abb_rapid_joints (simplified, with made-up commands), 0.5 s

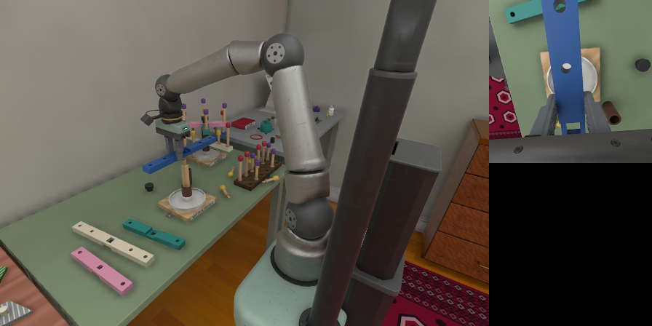R joints 33 20 39 99 -13 67 -80, 524 -15 228, 0 0 -100, 100 0 0, 31. Torso joints 464. Base. Camera -98 526 618, 48 -75 -46, -83 -55 4
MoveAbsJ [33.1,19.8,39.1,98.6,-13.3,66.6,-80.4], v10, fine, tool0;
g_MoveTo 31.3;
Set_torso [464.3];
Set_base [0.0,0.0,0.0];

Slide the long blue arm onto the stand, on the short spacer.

MoveAbsJ [32.7,20.5,38.7,100.3,-14.1,64.2,-79.8], v40, fine, tool0;
g_MoveTo 0.1;
Set_base [0.0,0.1,0.0];
